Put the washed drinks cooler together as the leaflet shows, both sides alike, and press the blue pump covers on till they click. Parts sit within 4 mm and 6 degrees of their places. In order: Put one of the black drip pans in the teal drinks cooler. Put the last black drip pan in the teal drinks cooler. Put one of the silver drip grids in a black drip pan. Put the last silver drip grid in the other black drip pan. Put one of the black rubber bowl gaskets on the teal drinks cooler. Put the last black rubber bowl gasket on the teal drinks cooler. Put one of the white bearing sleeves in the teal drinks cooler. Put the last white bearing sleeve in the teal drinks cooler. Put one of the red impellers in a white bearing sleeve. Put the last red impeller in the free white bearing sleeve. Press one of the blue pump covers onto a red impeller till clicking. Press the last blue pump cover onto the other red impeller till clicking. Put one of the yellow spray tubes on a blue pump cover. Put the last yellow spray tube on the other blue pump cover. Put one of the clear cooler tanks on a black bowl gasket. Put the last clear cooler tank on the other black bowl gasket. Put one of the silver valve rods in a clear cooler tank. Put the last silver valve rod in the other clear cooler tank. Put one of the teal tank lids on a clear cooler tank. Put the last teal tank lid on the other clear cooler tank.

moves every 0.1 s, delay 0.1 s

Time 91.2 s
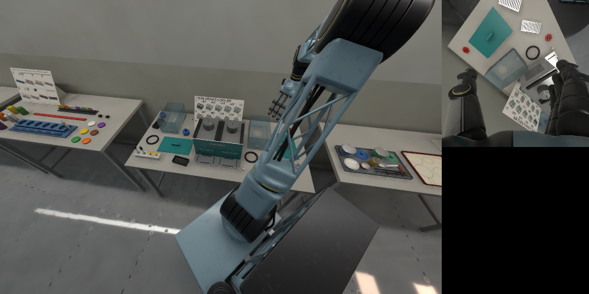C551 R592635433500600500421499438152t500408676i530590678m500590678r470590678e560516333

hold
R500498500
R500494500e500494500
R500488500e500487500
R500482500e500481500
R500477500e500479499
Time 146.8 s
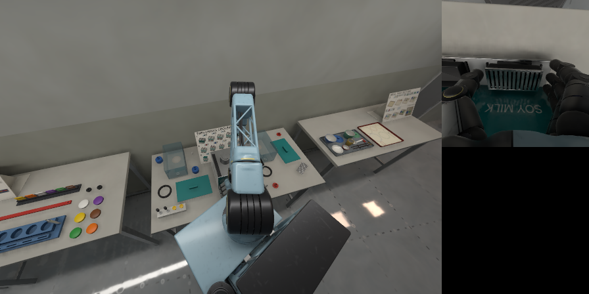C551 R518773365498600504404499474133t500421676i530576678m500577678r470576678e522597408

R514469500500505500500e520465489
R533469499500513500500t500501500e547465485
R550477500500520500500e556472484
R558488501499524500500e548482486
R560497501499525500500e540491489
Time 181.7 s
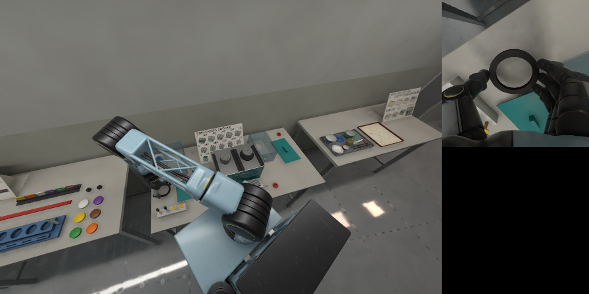C551 R387775369500600501525499597099t500436675i530551678m500558678r470551678e409596339

R514492503500499500500
R528483506500498500500
R541475511500497500500
R548471514500496500500
R550469515499496500500
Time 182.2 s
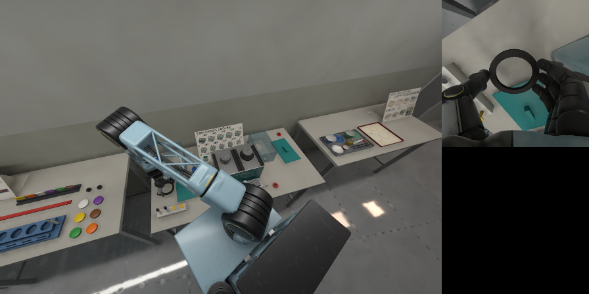C551 R397769372500600502522498598099t500436675i530551678m500558678r470551678e415587345

R551468516499496499500
R551468517499496499500
R550468518500496499500
R551468519500496499500
R551468518499496500500
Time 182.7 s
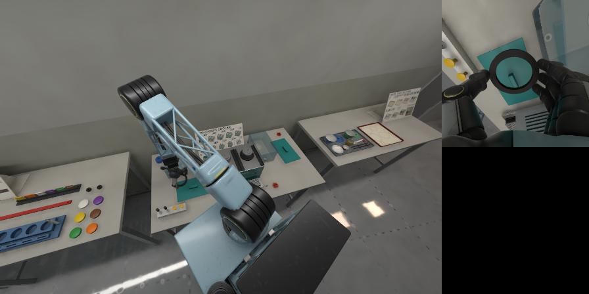C551 R425751381500600502514498599099t500436675i530551678m500558678r470551678e436568361

R551468518499496500500
R551469519500496499500
R550469518500496499500
R549469518499496499500
R551468519499496499500
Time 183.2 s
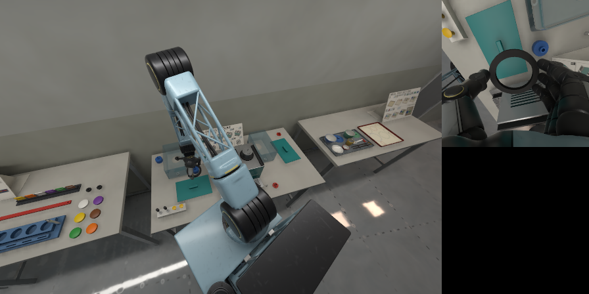C551 R452734390500600502506498600099t500436675i530551678m500558678r470551678e462551369

R551468518499496499500
R550469518500496500500
R551471518500496500500
R552474519500496499500
R553478520499496499500
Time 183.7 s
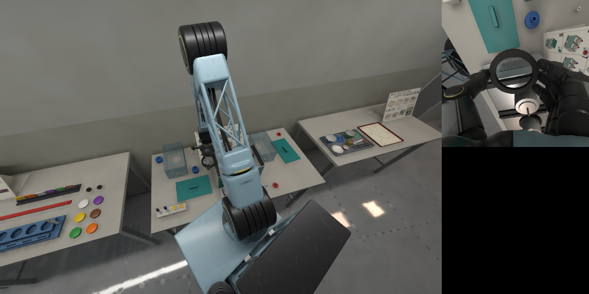C551 R479717400499600502498498600099t500436675i530551678m500558678r470551678e488536368

R552489521499496500500
R549502521500496500500
R534515515
R516521507500499499500
R505515502
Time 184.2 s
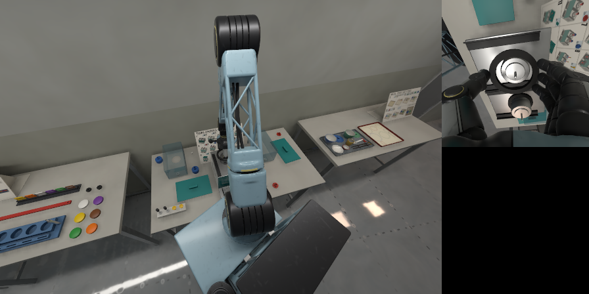C551 R504714410499600501491499600099t500436675i530551678m500558678r470551678e508535372

R501505501
R500500500501500500500
hold
hold
hold
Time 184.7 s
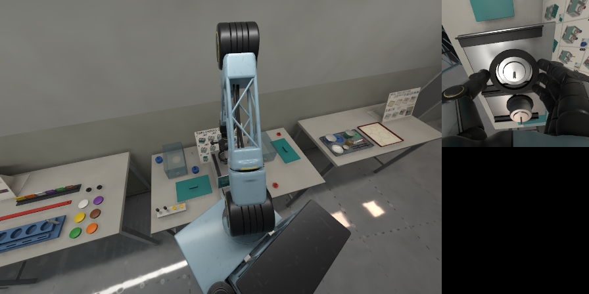C551 R506718411500600501490499600099t500436675i530551678m500558678r470551678e509538375

hold
hold
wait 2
R500504500
R500509500
R500511500
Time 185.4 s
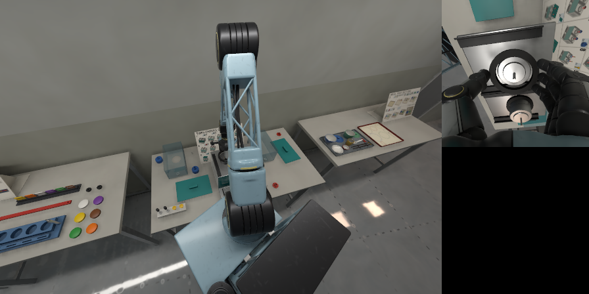C551 R506719411500600501490499600099t500436675i530551678m500558678r470551678e508538376

R500511499
R500511499
R501510500
R501510500500500501500
R501511500
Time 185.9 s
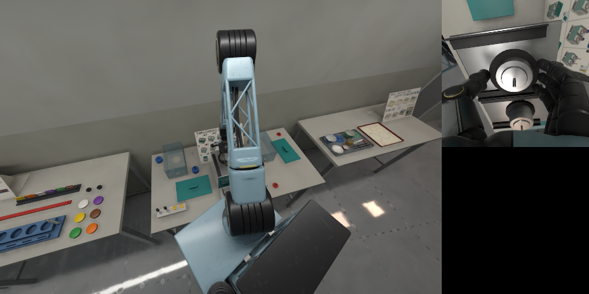C551 R506726411499600501490499600099t500436675i530551678m500558678r470551678e509544381

R501511500
R499510500
R499510501t500507500i500497500m500497500r500497500
R500510501i500497500m500498500r500497500
R500507501
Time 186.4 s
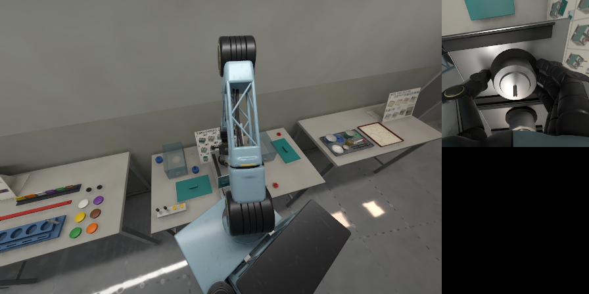C551 R506731411499600501490499600091t500438675i530548678m500552677r470548678e510548385

hold
hold
hold
Rt500505501i500501500m500500501r500501500
Rt500499501i500510501m500508502r500510501
Rt500492500i500518500m500516501r500518500
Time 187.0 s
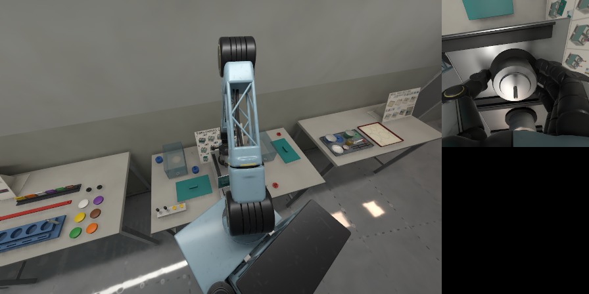C551 R506731411499600503490497599091t500437675i530548678m500551677r470547678e510548385

Rt500490500i500521500m500519501r500521500
Rt500491500m500522501
Rt500495500m500525500
Rm500512499r500503500
Rm500500499
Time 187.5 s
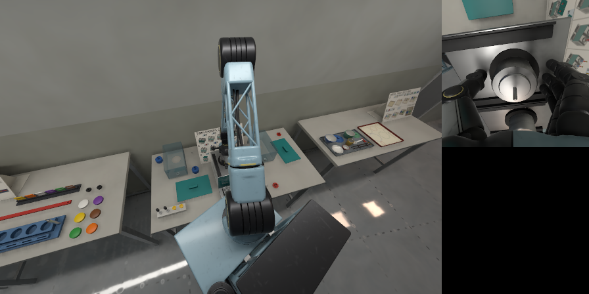C551 R506732411499600502490498600121t500428676i530570678m500571678r470569678e510549385

Rm500496500
R499500500
R499495500
R500486500
R500480499
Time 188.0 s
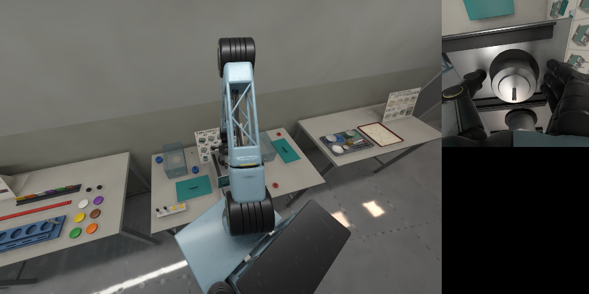C551 R506731411499600501490499600121t500427676i530570678m500571678r470570678e509549385

R500480499
R501487500
R501494501
hold
hold
